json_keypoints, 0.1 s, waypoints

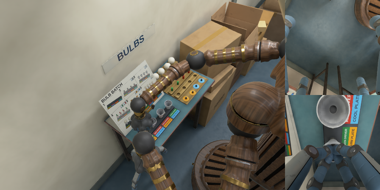R 553 350 77, 0 1 -100, -72 69 1, 1, tips 0 -10 180, 10 0 179, 1 11 179, -9 1 180. L 316 537 262, 0 0 -100, 0 -100 0, 195, tips 0 110 179, 110 0 179, 0 -110 179, -110 0 179. Base. Camera 52 723 1219, 48 -40 -78, -74 -66 -11
{"right": {"points": [552.7, 348.3, 196.6, 560.0, 342.4, 76.6, 545.1, 356.7, 76.7], "thumb": [0.0, -9.7, 179.8], "index": [9.7, 0.2, 178.8], "middle": [0.8, 10.7, 179.3], "ring": [-8.6, 0.9, 179.9]}, "left": {"points": [316.2, 536.8, 382.3, 316.1, 429.0, 262.4, 316.1, 644.4, 262.2], "thumb": [0.0, 109.8, 178.8], "index": [109.8, 0.0, 178.8], "middle": [0.0, -109.8, 178.8], "ring": [-109.8, 0.0, 178.8]}, "base": [0.0, 0.0, 0.000]}

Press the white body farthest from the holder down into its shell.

{"right": {"points": [552.3, 349.4, 193.1, 559.1, 342.2, 73.1, 544.7, 356.0, 73.1], "thumb": [0.0, 17.4, 161.9], "index": [-23.4, 0.3, 153.7], "middle": [0.8, -24.3, 153.3], "ring": [27.4, 0.9, 151.9]}, "left": {"points": [318.3, 538.1, 381.5, 318.1, 430.3, 261.6, 318.1, 645.7, 261.4]}, "base": [0.0, -0.1, 0.000]}
